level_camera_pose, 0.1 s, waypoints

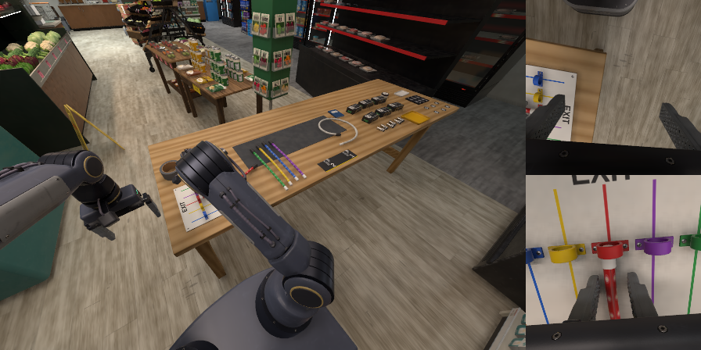R -256 657 480, 0 100 0, -51 0 86, 32. L -366 465 237, 0 100 0, -81 0 -59, 110. Camera 1478, 0 74 68, 100 0 0
R436664370500600500449500586032 L409616309500600500419500441110

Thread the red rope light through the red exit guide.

R444664374500600500449500586032
